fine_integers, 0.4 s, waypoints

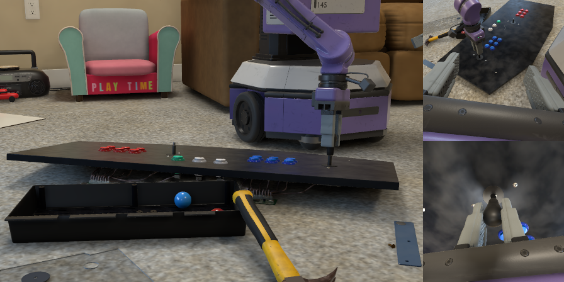R 501 -290 108, 10 -9 -99, 51 -85 13, 25. L 429 64 340, -7 -94 -32, -93 18 -33, 94. Camera 1527 -1069 389, -89 41 -22, 42 91 -1
50130,-29048,10796,29200,8040,1103,2506,42939,6371,33960,11366,-17728,12043,9400

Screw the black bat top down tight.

50123,-29016,10770,29604,-8381,1885,4,42940,6365,33965,11359,-17729,12053,9400
